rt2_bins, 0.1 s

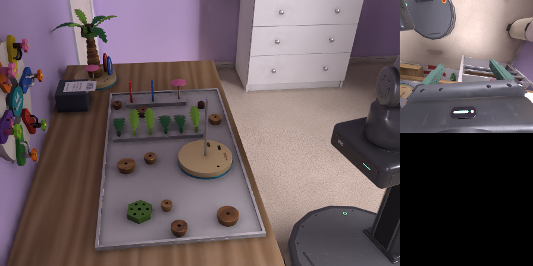R 268 398 279, 0 0 -100, 0 100 0, 110. Base. Camera 1018 797 838, -31 -76 -57, -93 36 2

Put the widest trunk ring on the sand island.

0 128 128 128 128 128 128 0 128 128 128
